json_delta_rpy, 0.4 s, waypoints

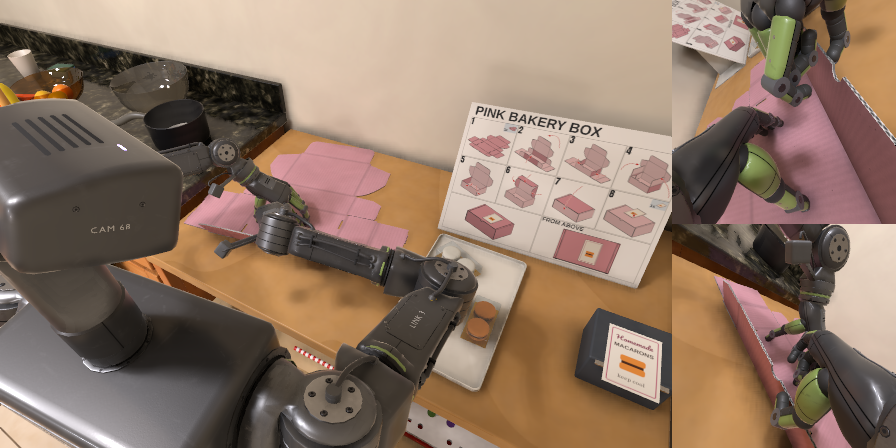R 438 117 60, 26 13 -96, 71 64 28, 26, tips 13 20 106, 16 78 107, 6 44 74, -10 40 66, -21 39 60. L 530 161 14, 3 -1 -100, -18 98 -2, 96, tips 14 11 122, 21 -106 124, 4 -111 124, -13 -107 122, -28 -104 102. Base. Camera -79 -308 714, 64 33 -69, 40 -92 -7

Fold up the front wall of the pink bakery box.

{"right": {"position": {"x": 38.9, "y": -16.3, "z": 5.8}, "rotation": {"roll": 1.3, "pitch": 5.5, "yaw": 0.4}, "grip": 0.28, "thumb": {"thumb_x": -0.5, "thumb_y": -1.7, "thumb_z": 0.0}, "index": {"index_x": -0.6, "index_y": 0.2, "index_z": 0.0}, "middle": {"middle_x": 0.0, "middle_y": 0.0, "middle_z": 0.1}, "ring": {"ring_x": 0.0, "ring_y": 0.0, "ring_z": 0.1}, "little": {"little_x": -0.2, "little_y": 0.0, "little_z": 0.5}}, "left": {"position": {"x": -5.1, "y": 3.2, "z": -16.6}, "rotation": {"roll": 0.9, "pitch": 1.3, "yaw": -0.3}, "grip": 0.93, "thumb": {"thumb_x": 6.3, "thumb_y": -2.4, "thumb_z": 0.9}, "middle": {"middle_x": 3.3, "middle_y": 10.8, "middle_z": 2.8}}, "base": {"forward": -0.1, "left": 0.0, "turn_left": 0.0}}
